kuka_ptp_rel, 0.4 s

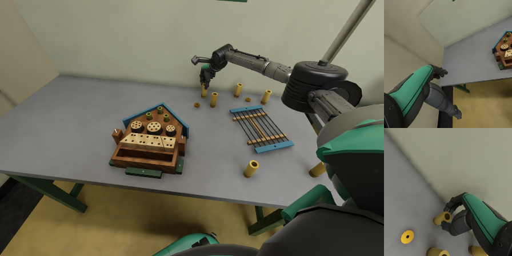R joints 82 48 -85 52 71 -46 25, 681 -433 76, 0 1 -100, 97 -24 0, 23, tips 15 29 124, 24 66 125, 6 67 125, -10 41 57, -21 40 52. L joints 108 85 -63 117 94 -91 24, 410 331 396, 0 0 -100, -99 16 0, 96, tips 15 12 123, 21 -106 124, 4 -106 125, -13 -107 122, -28 -104 102. Torso joints 272. Base. Head -28 43. Camera 114 -39 505, 58 -34 -74, -46 -88 4

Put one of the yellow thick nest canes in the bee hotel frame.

R: PTP_REL {A1 5.33, A2 2.28, A3 -0.14, A4 3.82, A5 0.62, A6 -5.63, A7 0.10}
R: GRIP(7.7)
R: SET_index({index_x 0.1, index_y -1.1, index_z 0.0})
R: SET_middle({middle_x 0.0, middle_y -1.1, middle_z 0.0})
R: SET_ring({ring_x -0.1, ring_y 1.0, ring_z -0.9})
R: SET_little({little_x -0.5, little_y 1.3, little_z -1.1})
L: PTP_REL {A1 -0.04, A2 0.12, A3 -0.02, A4 0.08, A5 0.03, A6 0.08, A7 -0.03}
